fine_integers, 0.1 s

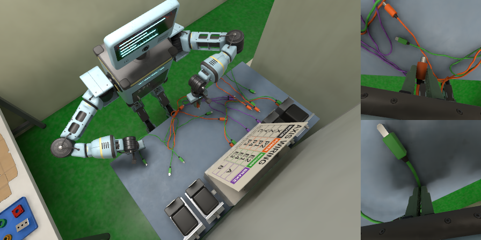R 302 -296 21, -16 6 -98, -34 -94 0, 4. L 364 141 160, 0 1 -100, -17 -99 -1, 19. Base. Camera 805 -272 1198, -37 23 -90, 64 76 -7
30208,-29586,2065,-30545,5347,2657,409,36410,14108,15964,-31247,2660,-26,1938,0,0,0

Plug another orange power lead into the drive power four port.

30232,-29595,2069,-30546,5339,2676,48,36555,13976,15918,-31285,2596,-149,15,-2,14,0
